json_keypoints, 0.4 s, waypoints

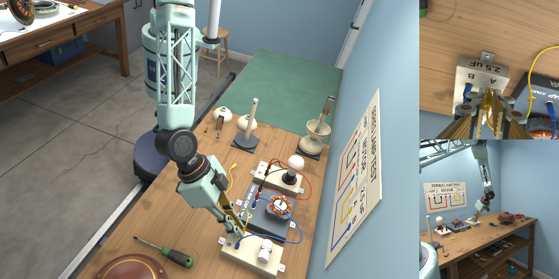R 767 659 75, -7 59 -80, -99 -13 -1, 11. Base. Camera 1270 711 840, -71 -25 -66, -40 91 10
{"arm": {"points": [775.7, 588.1, 170.8, 782.2, 661.2, 74.6, 751.5, 657.0, 74.4]}, "base": [0.0, 0.0, 0.000]}

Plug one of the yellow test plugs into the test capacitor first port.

{"arm": {"points": [775.8, 587.8, 159.6, 776.8, 660.0, 63.2, 757.0, 657.3, 63.1]}, "base": [-0.1, 0.0, 0.000]}
